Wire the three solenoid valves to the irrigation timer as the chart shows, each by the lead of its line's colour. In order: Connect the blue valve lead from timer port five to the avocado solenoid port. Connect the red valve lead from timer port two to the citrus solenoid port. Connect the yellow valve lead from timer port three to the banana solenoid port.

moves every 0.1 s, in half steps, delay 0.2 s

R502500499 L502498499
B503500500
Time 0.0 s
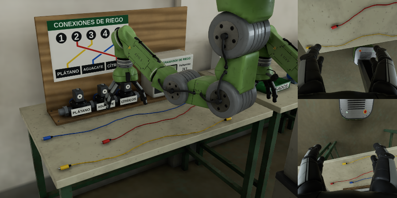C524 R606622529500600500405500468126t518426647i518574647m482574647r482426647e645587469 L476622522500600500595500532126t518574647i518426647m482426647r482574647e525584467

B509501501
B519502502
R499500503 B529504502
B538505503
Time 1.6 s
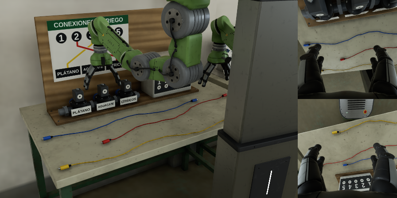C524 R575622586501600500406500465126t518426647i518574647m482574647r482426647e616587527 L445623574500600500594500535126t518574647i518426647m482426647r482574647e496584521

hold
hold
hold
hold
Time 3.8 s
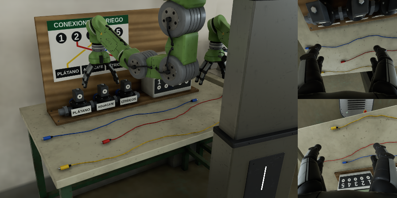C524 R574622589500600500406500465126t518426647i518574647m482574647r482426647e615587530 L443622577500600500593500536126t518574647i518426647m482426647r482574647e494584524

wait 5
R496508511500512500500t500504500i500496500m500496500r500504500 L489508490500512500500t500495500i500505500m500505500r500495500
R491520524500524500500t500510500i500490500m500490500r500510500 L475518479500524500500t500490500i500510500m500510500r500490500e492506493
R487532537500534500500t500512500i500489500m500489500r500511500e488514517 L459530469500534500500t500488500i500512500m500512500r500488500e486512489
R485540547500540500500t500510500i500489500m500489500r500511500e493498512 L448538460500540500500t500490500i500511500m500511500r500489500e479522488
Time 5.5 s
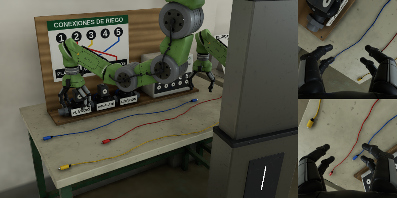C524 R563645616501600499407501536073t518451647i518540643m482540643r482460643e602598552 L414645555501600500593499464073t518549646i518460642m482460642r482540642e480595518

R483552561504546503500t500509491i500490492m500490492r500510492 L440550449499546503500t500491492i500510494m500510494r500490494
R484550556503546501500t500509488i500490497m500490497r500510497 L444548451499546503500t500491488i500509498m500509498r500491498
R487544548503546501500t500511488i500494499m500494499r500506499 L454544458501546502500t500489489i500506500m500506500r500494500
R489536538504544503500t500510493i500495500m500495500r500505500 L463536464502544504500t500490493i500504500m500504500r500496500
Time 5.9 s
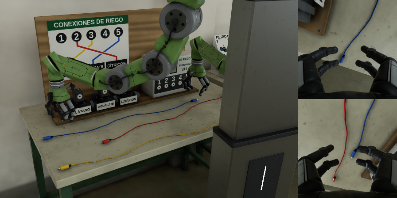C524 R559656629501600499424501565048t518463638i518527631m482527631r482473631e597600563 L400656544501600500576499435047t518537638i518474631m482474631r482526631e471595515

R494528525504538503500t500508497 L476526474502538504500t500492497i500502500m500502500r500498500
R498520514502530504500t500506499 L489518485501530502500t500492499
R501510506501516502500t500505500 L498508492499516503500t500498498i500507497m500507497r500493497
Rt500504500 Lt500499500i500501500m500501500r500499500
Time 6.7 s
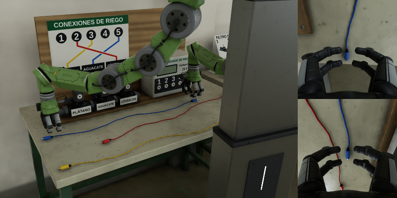C524 R557663636500600500447500585028t518478631i518522631m482522631r482478631e595601568 L394663538500600500553500415027t518523630i518480630m482480630r482520630e467594513

R504498498
R505498497
hold
hold
hold
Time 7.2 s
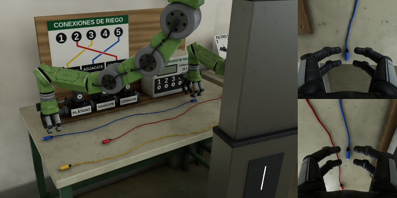C524 R557663636500600500446500584028t518478631i518522631m482522631r482478631e595601568 L394663538500600500553500415028t518522631i518478630m482478630r482522630e467594513

R502510499500502500500 L502508499
R500520500 L502520499500502500500
R500528500500502500500 L502528499
R501532497501504502500 L502532499500504500500
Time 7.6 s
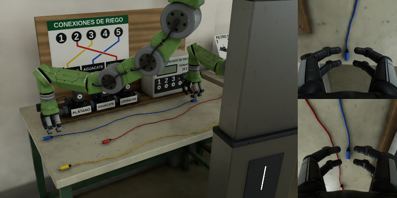C524 R557665636500600500447500585028t518478631i518522631m482522631r482478631e595601568 L394666538500600500553500415028t518522631i518478630m482478630r482522630e466594513

R502534499 L502532499
R502534499 L504532498
R502526499 L504524498
R502518499 L504516498
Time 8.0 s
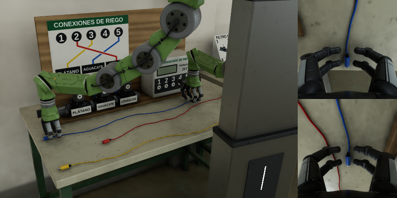C524 R557672636500600500449500586028t518478631i518522631m482522631r482478631e595602568 L394672538500600500551500414028t518522631i518478630m482478630r482522630e465593513

R502508499 L502506499
hold
hold
hold
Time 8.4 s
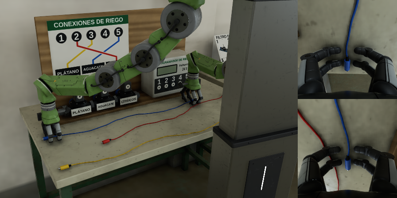C524 R557675636499600500449499586028t518478630i518522631m482522630r482478630e594603569 L393675538500600500551500414027t518522630i518478630m482478630r482522630e464592514

Rt500504500i500494500m500495500r500505500 Lt500494500i500505500m500505500r500495500
Rt500510500i500489500m500489500r500511500 Lt500489500i500511500m500511500r500489500
Rt500508500i500492500m500492500r500508500 Lt500496499i500505498m500505498r500495498
Rt500505497i500491495m500490495r500509495 Lt500492495i500515492m500515492r500485492
Rt500509493i500483488m500482488r500517489 Lt500487491i500521485m500522485r500478485
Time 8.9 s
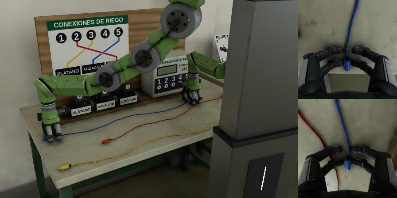C524 R557675636499600500449499586014t518485630i518515631m482516630r482485630e594603569 L393675538500600500551500414014t518514630i518485630m482485630r482515630e464592514

Rt500515489i500476482m500475481r500525482 Lt500486491i500521486m500522485r500478485
R504496498500502500500t500513493i500481488m500476484r500524485 L504494498t500489495i500516491m500522486r500477486
R504486498i500483490m500476485r500525485 L504486498t500489495m500523487
R501476497500500500500t500510495i500484491m500477486r500524486 L504476500t500489495i500516491r500477487
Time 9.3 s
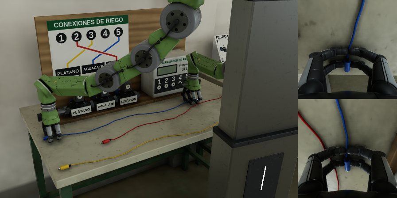C524 R557675636500600500449500586000t518492626i518505625m482511627r482487628e594603568 L394675538500600500551500414000t518508626i518494624m482488627r482512627e464593514

R498468496t500510495i500485491m500478488r500523487 L507468501t500489494m500523487r500477487
R496466495t500508496i500487493m500480490r500521489 L510462502t500490495i500514492m500520489r500479489
R495462494t500507497i500489495m500483492r500519492 L511460504t500492496i500512494m500518491r500482491
R495470494t500505498i500491496m500485493r500516493 L511468504t500494497i500509496m500515493r500484493
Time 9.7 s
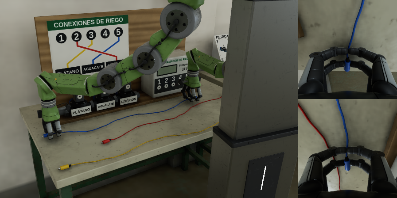C524 R556670635500600500449500586000t518493627i518506627m482511629r482487629e594603568 L394671539500600500551500414000t518507627i518494626m482488628r482512629e466594513

Rt500503498i500494497m500488494r500514494 Lt500495498i500507497m500513495r500487494
Rt500502499i500496498m500490495r500511495 L504496498t500497499i500505499m500511496r500489496
R502498499t500501500i500498500m500492497r500509497 Lt500498499i500503499m500509496r500491496
Ri500499500m500493497r500508497 Lt500499499i500501500m500507497r500492497
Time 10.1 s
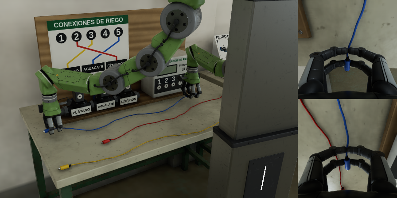C524 R555666635500600500449500586000t518492629i518506628m482512631r482487631e594602567 L395666539500600500551500414000t518508629i518493628m482488631r482513631e468595513

Rt499500500i500499500m500494497r500507497 Lt500499500m500506498r500493498
Rt500500499i500499500m500494498 L504496498i500499500r500494498
Rt500499500i500500501m500495498r500506498 L505494497t500500499i500499501m500505498
Lt500500499r500495498
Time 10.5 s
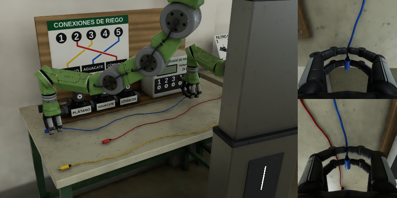C524 R555666635500600500449500586000t518491630i518507630m482513632r482487632e594602567 L395666539500600500551500414000t518508630i518492629m482487632r482513632e468595513

Rr500505498 Lm500504498
Ri500500499m500495498 Lt500500501
Lt500501501i500499500
R502498499500498500500 L506494499500504500500t500502501i500498500m500503498r500496498
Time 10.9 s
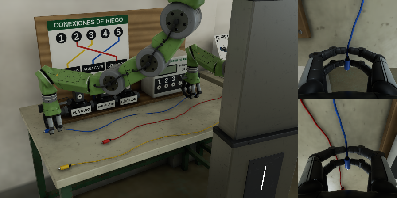C524 R555666635500600500449500586002t518490630i518508631m482513632r482486632e594602567 L396665539500600500551500414001t518508629i518491630m482487632r482514632e468595513

R506494495500488500500 L518482496500514500500m500504498
R510488489500474500500 L531470494500526500500
R516480486500462500500t500499501i500502501m500497498r500503498 L551462500500538500500t500501500m500505498r500495497
R520476491500454500500i500503501r500504498 L570460513500546500500r500494497
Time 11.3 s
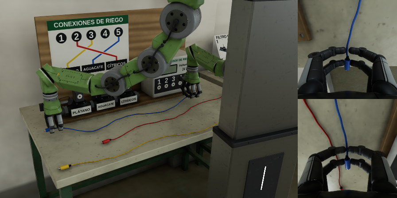C524 R556665634500600500441500581002t518490630i518508630m482513632r482486632e595602566 L399663539500600500543500410004t518510630i518490630m482487632r482513632e472597512

R523474498500450500500i500503501 L583462530500550500500m500506497
R525474506500450500500i500501500m500495497r500505497 L588464540499552498500m500507497r500494497
R523476516500450500500r500506497 L589468549499552498500r500493496
R521482521500450500500m500494497 L588472551499552498500m500508497
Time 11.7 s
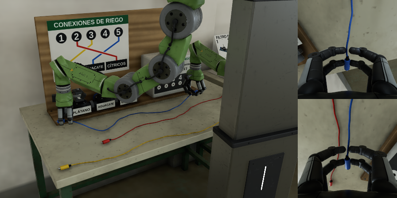C524 R560660633500600500419499559006t518489631i518511631m482513632r482486632e596601565 L412655543499600500513501401005t518511630i518489630m482487632r482513632e481602511

R517484527500450500500m500494497r500507497 L586474555501552497500r500492496
R516488530500448500500m500494496 L585476557500552496500m500508496e536506512
R513492532502448499500m500493496r500508497 L582478561498550496500m500509496r500491496e530506517
R511496532502450499500 L579482564499552498500
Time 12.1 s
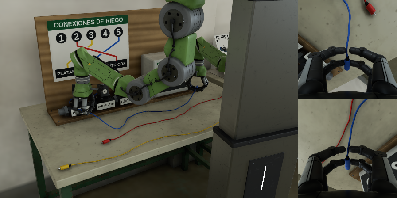C524 R564656639499600500402499521006t518489631i518511631m482513632r482487631e597598569 L432649555499600501471500404005t518511630i518489630m482487632r482513631e495605513

R505498535500450500500m500492496r500508496 L573484570499552498500m500509495
R504500536500450500500r500509496 L567486572499552498500m500510495r500490495
R502502532502450499500 L557490575501550497500
R500502529502452499500m500491496 L547494571502550499500r500489495
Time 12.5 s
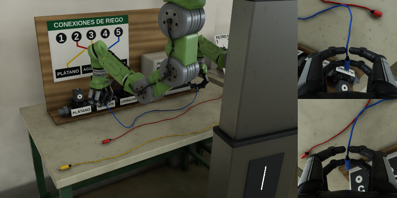C524 R565656645500600500401500488006t518489631i518511631m482513631r482487632e596595574 L446646568499600500442499419005t518511630i518489630m482487632r482513631e499606516

R498502523502458499500m500490495r500510495 L530500563502542499500m500511494
R497502517501468502500 L512504554502532499500
R498502510501482502500 L501504539502518499500r500488494
R499500507m500489495r500511495 L496504524m500512494
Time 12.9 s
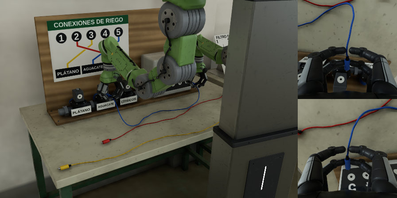C524 R564657652500600500411500455006t518489631i518511631m482513631r482487631e594590581 L454646584500600500417500444005t518511630i518489630m482487631r482513631e499604525

R498500501m500489494r500511494 L496502511
Rm500488494 Lm500513493
L501496497500500500500r500487493
Rr500512494
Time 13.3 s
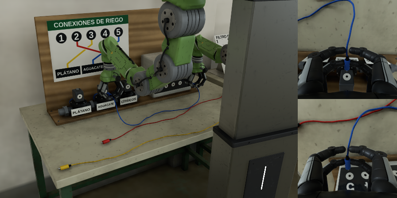C524 R564657653500600500412500452006t518489631i518511631m482513631r482487631e594589582 L453647588500600500415500447005t518511630i518489630m482487631r482513631e498603527

Rm500487493 L502498499
Rr500512493 Lm500514492r500486492
Rr500513493
Rm500486493
L501500497m500515492r500485492
Rm500486492r500514493
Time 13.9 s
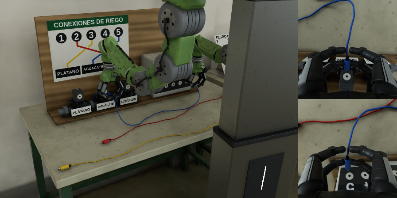C524 R564657653500600500412500452006t518489631i518511631m482513631r482487631e594589582 L453647588500600500415500447005t518511630i518489630m482487631r482512631e498603527

hold
Rm500485492r500514492 Lm500515491
Lm500516491r500484491
R500498500m500485491r500515492 L501496502
R495496503 L500494504
R492496506500498500500m500484491 L498496505
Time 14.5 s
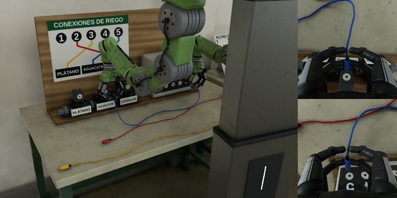C524 R564657653500600500412500452006t518489631i518511631m482512631r482487631e594589582 L453647588500600500415500447005t518511630i518489630m482487631r482512631e498603528

R494498505r500516491 L496498506500502500500m500517490
R496498506 L496498506r500483490
R498498505m500484490 L496496506
R498498505m500483490 L498498505
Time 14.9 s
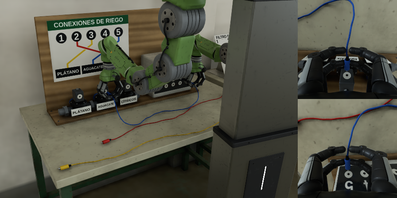C524 R562657655500600500413500452006t518489631i518511631m482512631r482487631e593588584 L453646589500600500415500447005t518511630i518489630m482488631r482512631e497602529

R496498506r500517490 L496498506m500518489
R496498506500498500500 L496498506
R496496506 L496498506r500482489
R498500505 L496498506
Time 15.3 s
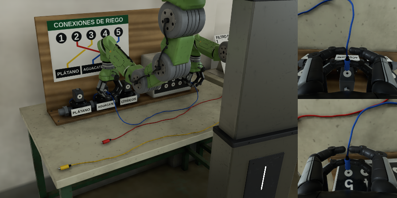C524 R561657656500600500413500451006t518489631i518511631m482512631r482487631e592587585 L452646591500600500415500448005t518511630i518489630m482488631r482512631e496601530

R497500508m500482490r500518490 L496498506
R497500508m500482489r500518489 L496500506
R496496506 L496500506m500519488r500481489
R498496505 L496496506
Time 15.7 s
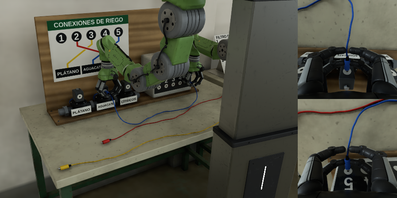C524 R560657658500600500413500451006t518489631i518511631m482512631r482487631e591585588 L450646592500600500415500448005t518511630i518489630m482488631r482512631e495601532

R496496506r500519489 L497494508
R495496509 L496496511r500481488
R494494512i500499500m500481488r500519488 L494496512i500500501r500480488
R493496514 L493496514m500520488
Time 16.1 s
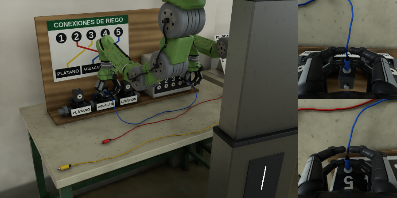C524 R559657659500600500413500451006t518489631i518511631m482512631r482488631e590582590 L449647594500600500415500448005t518511630i518490630m482488631r482512631e494599534

R492496515 L493496514
R492494515r500520488 L494496516m500520487
R494496512 Lr500480487
Lm500520487r500479487
